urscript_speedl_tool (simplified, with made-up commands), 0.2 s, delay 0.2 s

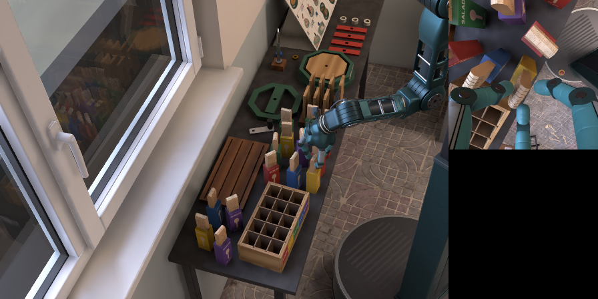R 166 1371 1209, -8 100 4, 89 9 -44, 31, tips 0 -23 152, 22 12 152, -20 11 153. Base. Camera 1527, -7 73 68, 100 9 0

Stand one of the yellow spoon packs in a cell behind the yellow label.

speedl(in_tool([0.000, 0.000, 0.000, 0.00, 0.00, 0.00]), a=5)
rq_move(217)
set_thumb([0.000, -0.005, 0.001])
set_index([-0.009, -0.005, 0.000])
set_middle([-0.007, 0.005, -0.003])
set_base([0.000, 0.000, 0.00])
